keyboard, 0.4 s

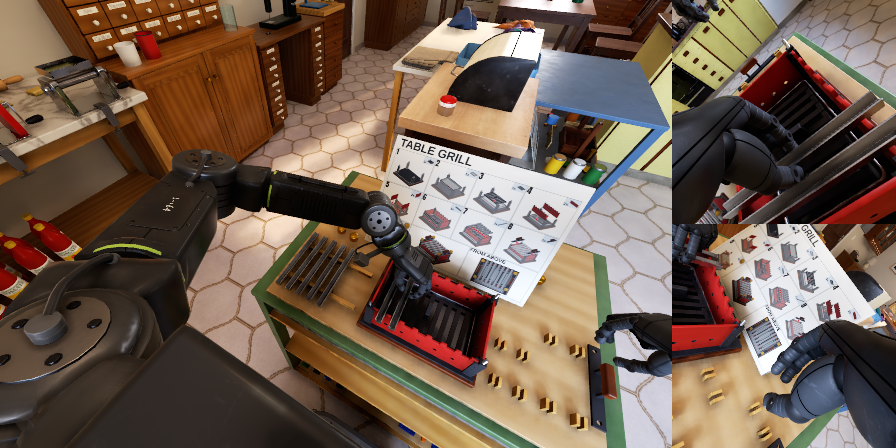R 413 427 125, -1 99 11, -10 -11 99, 18, tips 13 24 104, 20 55 106, 6 55 106, -8 34 55, -18 33 49. L 155 534 279, 1 100 -3, -88 3 48, 10, tips 13 -27 105, 20 -50 105, 5 -50 105, -8 -36 47, -18 -35 43. Base. Head 29 49. Camera 641, 0 75 66, 100 0 0

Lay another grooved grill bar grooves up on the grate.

L> z6 thumb 0 7 1 index 0 -7 1 middle 1 -6 1 ring 0 1 0
